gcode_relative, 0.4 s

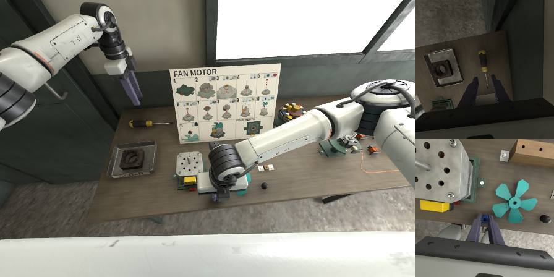R 284 -41 817, 0 0 -100, 7 -100 0, 19. L 631 274 965, 0 0 -100, 100 5 0, 38. Base. Head -1 54. Camera 143 -1 1353, 59 -1 -81, -2 -100 0

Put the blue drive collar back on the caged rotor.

T1 G91 G1 X6.3 Y6.8 Z76.9 A0.0 B0.0 C0.0 S12.6
